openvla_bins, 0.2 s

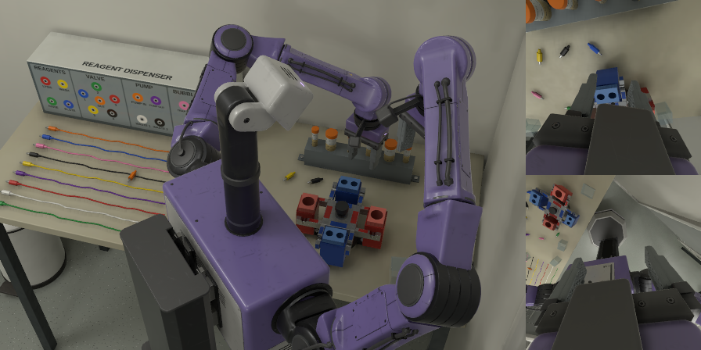R 274 -23 1192, 2 69 73, 50 62 -60, 94. L 252 -42 1765, 2 69 72, 80 42 -42, 50. Base. Camera 1414, -2 -69 -72

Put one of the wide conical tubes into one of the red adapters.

128 128 128 128 128 128 255 140 118 137 128 147 149 136 128 128 128
